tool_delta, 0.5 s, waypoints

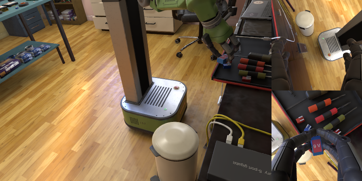R 273 389 654, 45 88 14, 45 -9 -89, 0, tips 18 -7 146, 18 7 145, -18 19 146, -18 -20 146. L 315 324 1104, -46 80 -38, -68 -5 73, 126, tips 18 74 147, 18 -74 147, -18 -74 147, -18 74 147. Camera 1262, -9 61 79, 99 15 0

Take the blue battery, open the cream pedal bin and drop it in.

R408453453484486495500t500502500i500498499m500495499r500506498 L500501500500500500500
